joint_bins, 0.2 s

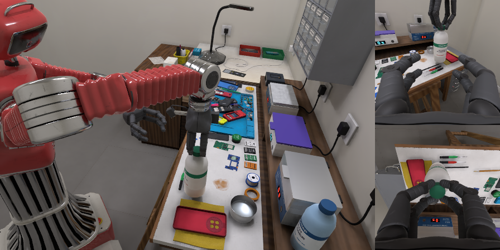R joints -1 126 12 94 -58 84 142, 485 -504 970, 3 -4 -100, 67 74 -1, 8, tips 19 -12 145, 18 12 145, -18 11 145, -18 -10 145. L joints 77 7 -79 109 -155 31 -48, 447 -288 915, 24 -96 -14, -97 -24 0, 76, tips 18 50 148, 18 -42 148, -18 -42 148, -18 42 148. Torso joints 255. Camera 139 -928 1446, 47 66 -58, 84 -54 6

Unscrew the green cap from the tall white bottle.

127 136 134 144 134 121 146 0 128 128 128 128 128 128 128 128 128 128 128 128 119 103 132 95 133 121 107 209 128 135 127 128 116 128 128 116 128 128 140 128 128
